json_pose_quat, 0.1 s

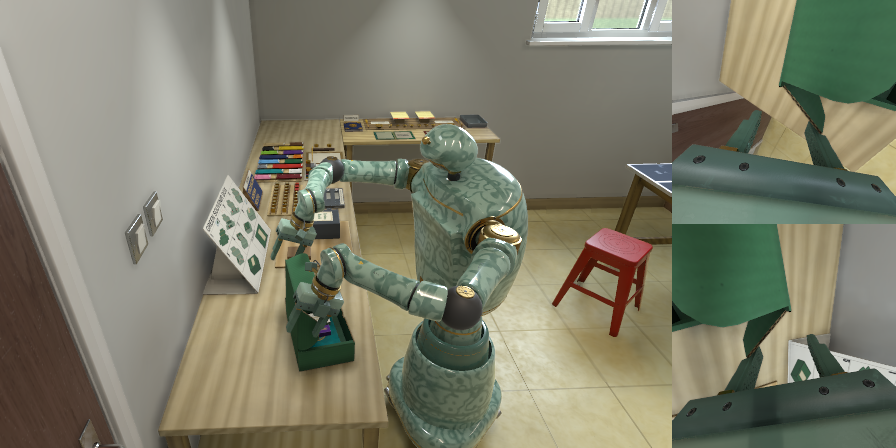R 614 -68 198, 43 -2 -90, 90 0 43, 62. L 627 254 198, 43 -2 -90, -90 4 -43, 62. Base. Camera 780 1081 990, -24 -83 -50, -96 28 0
{"right": {"position": [0.614, -0.068, 0.198], "rotation": [0.163, 0.692, 0.688, 0.149], "gripper": 0.062}, "left": {"position": [0.627, 0.254, 0.198], "rotation": [0.153, -0.675, 0.704, -0.159], "gripper": 0.062}, "base": [0.000, 0.000, 0.000]}

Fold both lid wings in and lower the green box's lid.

{"right": {"position": [0.604, -0.050, 0.191], "rotation": [0.101, 0.685, 0.709, 0.134]}, "left": {"position": [0.615, 0.237, 0.191], "rotation": [0.088, -0.669, 0.725, -0.139]}}
